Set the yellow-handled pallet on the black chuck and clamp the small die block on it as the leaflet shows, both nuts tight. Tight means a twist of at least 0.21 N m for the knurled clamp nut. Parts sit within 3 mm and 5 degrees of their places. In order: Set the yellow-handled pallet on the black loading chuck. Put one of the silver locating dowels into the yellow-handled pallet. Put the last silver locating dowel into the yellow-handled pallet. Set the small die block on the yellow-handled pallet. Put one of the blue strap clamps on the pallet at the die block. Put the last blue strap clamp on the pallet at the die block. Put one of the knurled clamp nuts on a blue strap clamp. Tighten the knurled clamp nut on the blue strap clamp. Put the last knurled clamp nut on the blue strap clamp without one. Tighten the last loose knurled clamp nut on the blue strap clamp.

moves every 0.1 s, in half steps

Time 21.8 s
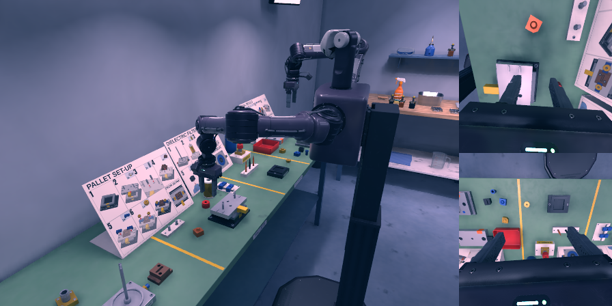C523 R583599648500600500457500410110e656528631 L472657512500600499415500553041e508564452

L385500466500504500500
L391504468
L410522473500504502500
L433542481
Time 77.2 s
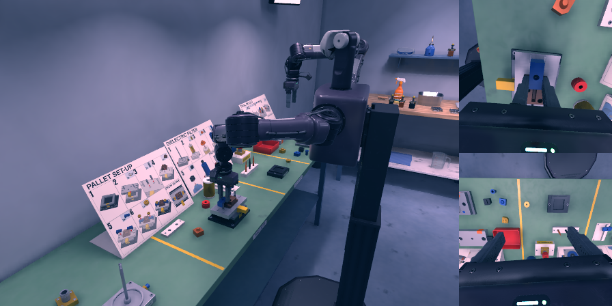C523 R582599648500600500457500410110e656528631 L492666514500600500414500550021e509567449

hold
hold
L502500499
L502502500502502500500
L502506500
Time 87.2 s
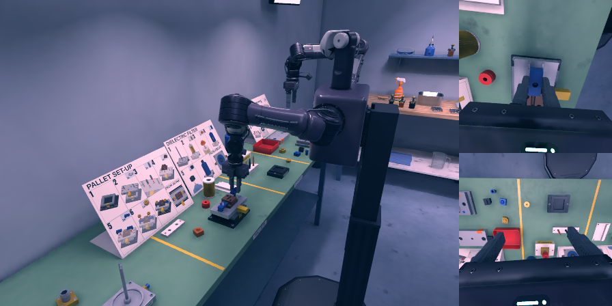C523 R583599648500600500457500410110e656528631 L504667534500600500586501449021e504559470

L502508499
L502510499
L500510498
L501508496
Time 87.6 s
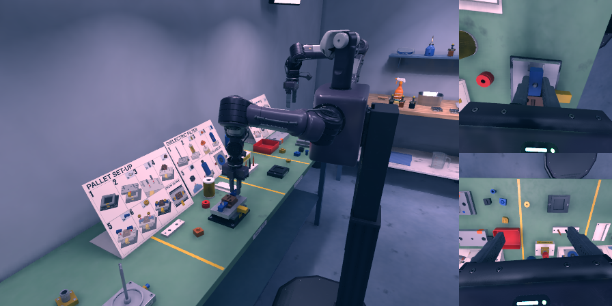C523 R583599648500600500457500410110e656528631 L504669534500600500586500449021e503560470

L501508496
L500508498
L502508499
L502506499
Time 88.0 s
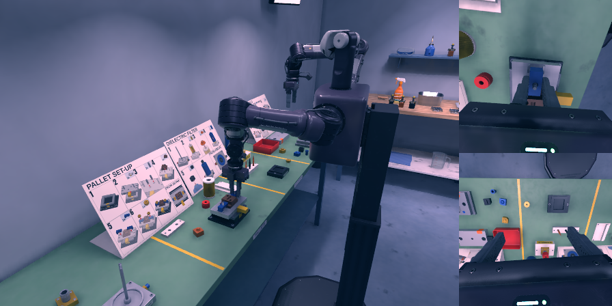C523 R583599648500600500457500410110e656528631 L504671534500600500586500449021e503562471

L500506498
hold
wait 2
L501502496
L501500496500500500515
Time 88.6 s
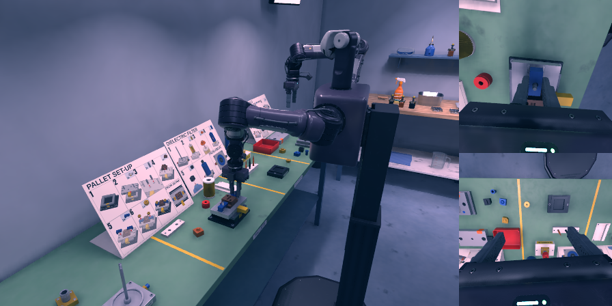C523 R583599648500600500457500410110e656528631 L504672534500600500586500449021e503562471

hold
hold
hold
hold
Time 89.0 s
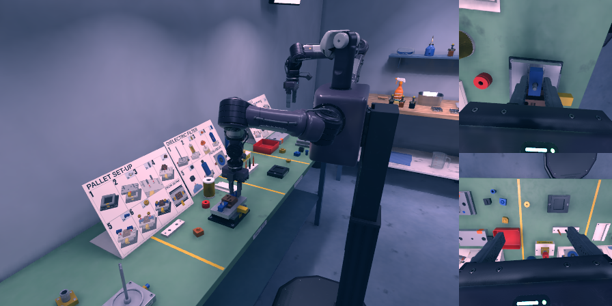C523 R583599648500600500457500410110e656528631 L504672534500600500586500449034e503562471

hold
hold
hold
L502488499
L502476499502498500500
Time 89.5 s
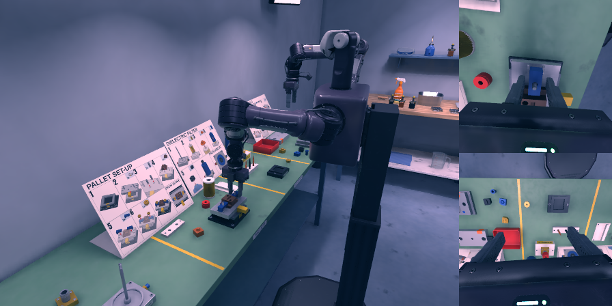C523 R583599648500600500457500410110e656528631 L504671534500600500586500449036e503561471

L500464498502490500500
L501458496500478500512
L501464496500460500500
L500476498500448500500
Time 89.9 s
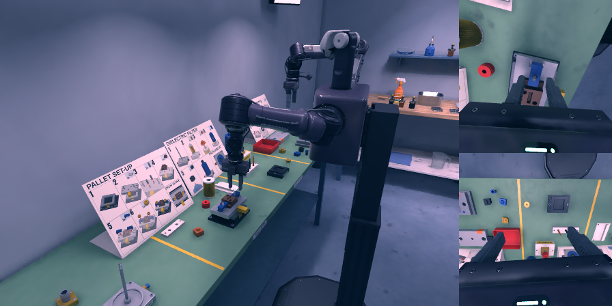C523 R583599648500600500457500410110e656528631 L504663534500600501594501465036e504559468

L500486498500446500500
L500494498500450500500
L500498498500464498500e500500502
L502498499500478500500
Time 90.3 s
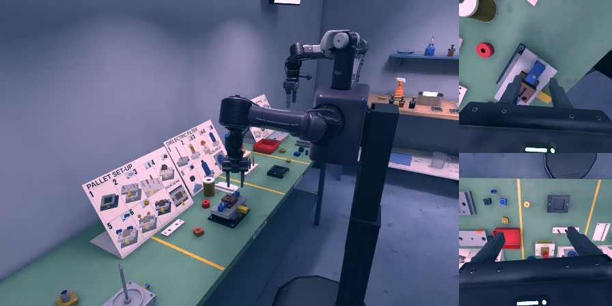C523 R583599648500600500457500410110e656528631 L504661534500600500600500501048e504559467

L502498499500488500500
hold
hold
hold
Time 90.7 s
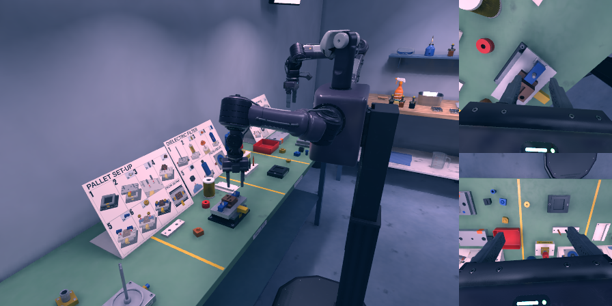C523 R583599648500600500457500410110e656528631 L504661534500600500600500506048e504559467

B502495496
B506487488
B509478480
B512469472
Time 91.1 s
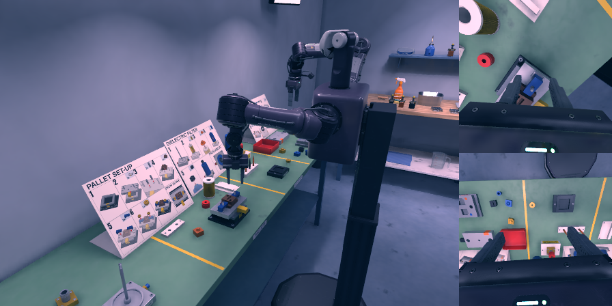C523 R588598655500600500453500412110e659528635 L504661545500600501600500502048e503559477

B516461465
B518454460
B520449455
B521446452
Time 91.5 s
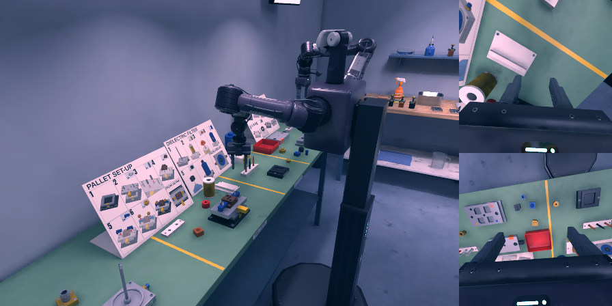C523 R608599682500600500442500419110e675528650 L510661584500600500599500488048e500559512

B521443449
B521442449
B521443449
B521445451
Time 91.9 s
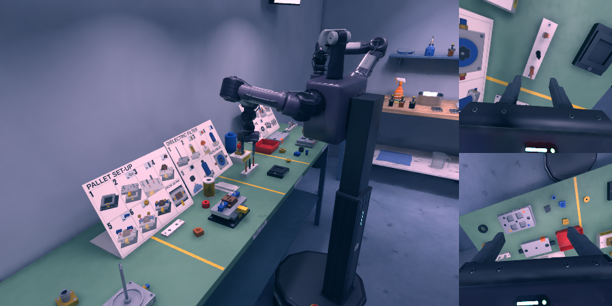C523 R633599705500600500431500428110e697528666 L523661622500600500597500475048e502559558

B520449455
B518455459
B515461464
B512468471
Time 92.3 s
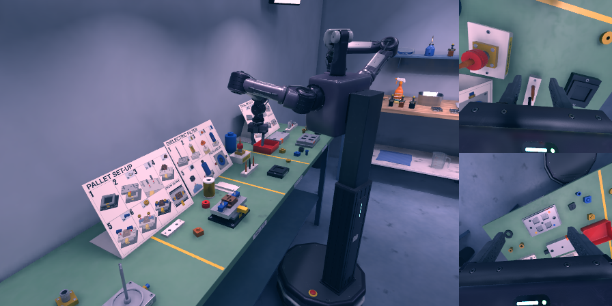C523 R661599726500600499422499438110e717528677 L540661658500600500592500461048e510559594

B509477479
B506486487
hold
hold
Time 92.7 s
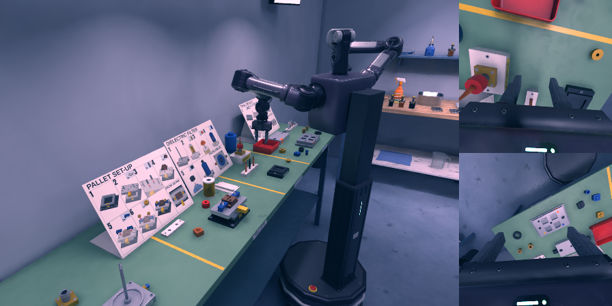C523 R668599730500600499420499441110e724528680 L545661666500600500591500458048e513559606

hold
hold
hold
hold
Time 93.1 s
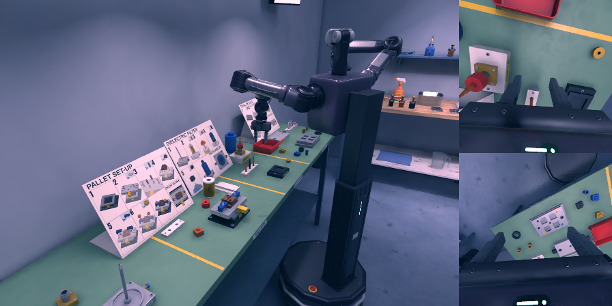C523 R667599729500600500420500441110e724528680 L544661665500600500591500458048e513559606

hold
hold
hold
L497492497500488500500
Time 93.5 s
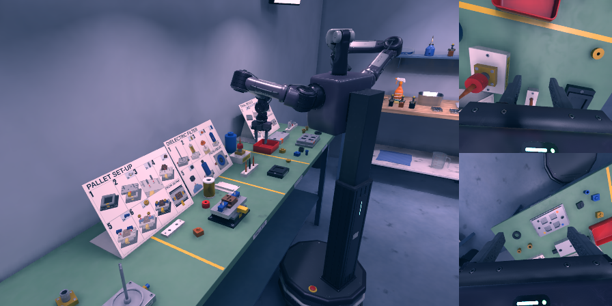C523 R668599729500600500420500441110e724528680 L544661666500600500591500460048e513559606

L494484499500472500500
L491474502500450500500
L487462503500428500500
L483458504500416500500
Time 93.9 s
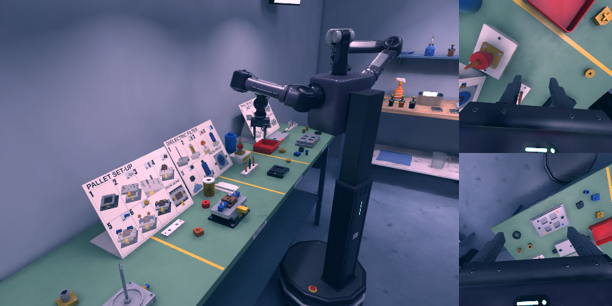C523 R668599729500600500420500441110e724528680 L542654667500600500600500503048e513559604

L481460503500410500500e502478490
L478468505502406500500e506472493
L476474506500406500500e503488497
L471486507500406500500e503492503
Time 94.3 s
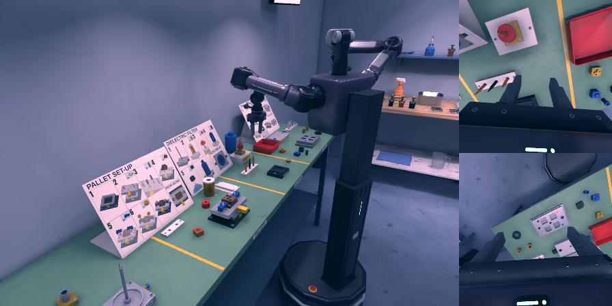C523 R668599729500600500420500441110e724528680 L537648668500600500573500568048e513555602

L469494509500406500500e501494502
L467498508500406498500e500502502
L467498506500406500500
L467500506500408500500e500504506
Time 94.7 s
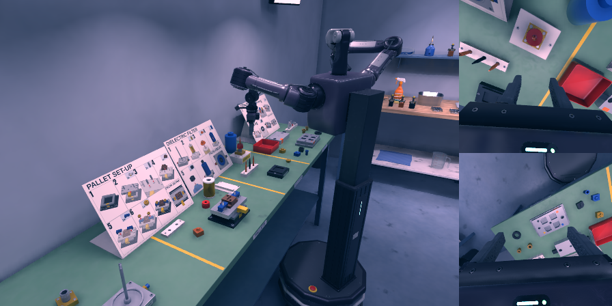C523 R668599729500600500420500441110e724528680 L530647671500600500509500600048e513555602

L469500509500406500500e502496507
L469498509500406500500e502502509
L467498506500406500500e499512506
L467498508502406500500e500504506
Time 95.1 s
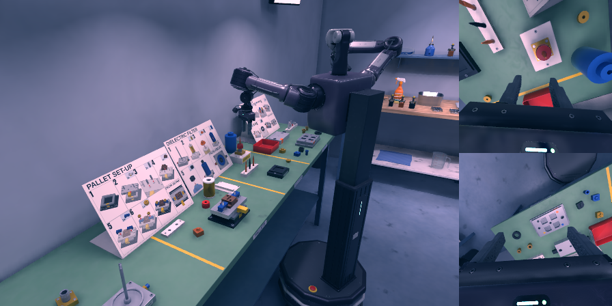C523 R668599729500600500420500441110e724528680 L522647673500600500440500580048e513556603

L467498508502406500500e503496511
L467498508500408500500e501504511
L469500509500408500500e499514512
L469500509500406500500e503502513
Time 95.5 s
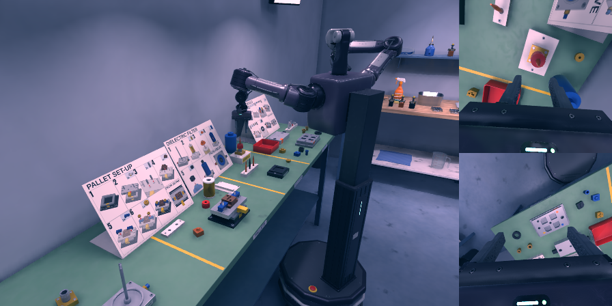C523 R668599729500600500420500441110e724528680 L516647675500600500404500529048e513557604

L467500508500406500500e505498514
L467498508502406500500e501508511
L469500507502406500500e497524512
L467506508500412500500
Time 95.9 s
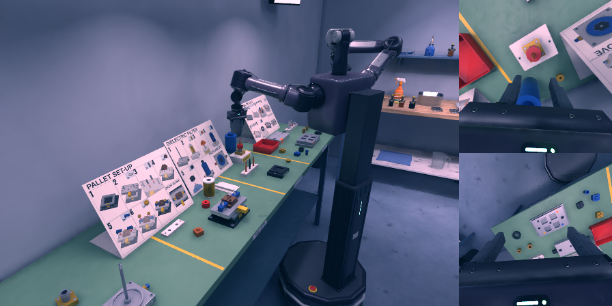C523 R668599729500600500420500441110e724528680 L508648678500600500413500450048e513559606

L463516507500420498500
L459536508500438500500
L457556507500456500500
L459568506502478500500
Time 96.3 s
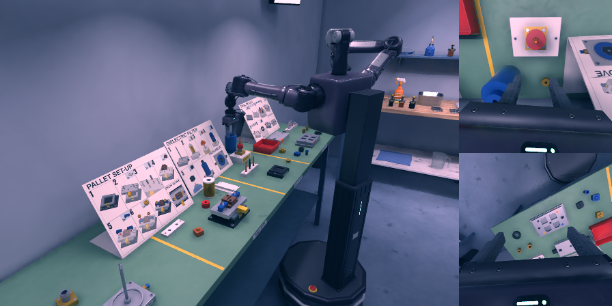C523 R668599729500600500420500441110e724528680 L498657680500600500442500419048e514566611

L460572504502494500500
L462574503
L460572502e515536539
L453566505
